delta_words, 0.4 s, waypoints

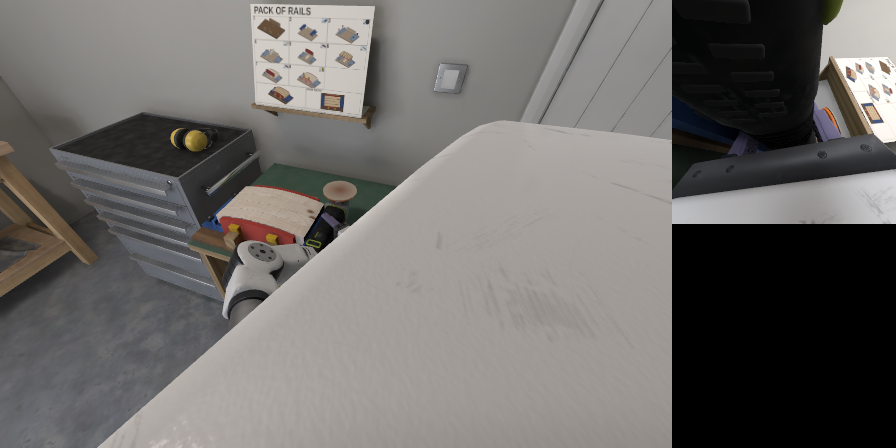R -33 586 647, -59 0 80, 1 -100 0, 61. Base. Head -52 42. Camera 666, 0 67 74, 100 0 0

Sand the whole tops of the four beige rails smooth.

R up 1 near 1 open 15 B500500500
